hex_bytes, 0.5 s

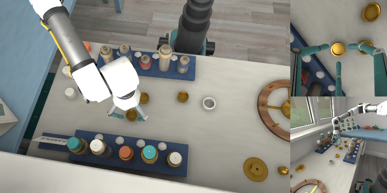R -70 736 240, 0 100 0, 92 0 39, 60, tips 0 -37 199, 31 18 200, -31 18 200. Base. Camera 779, -2 92 38, 100 3 0

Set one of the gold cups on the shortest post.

8087EE91D7FF81A801C0E8008767FA7997C28008647C3800800800800
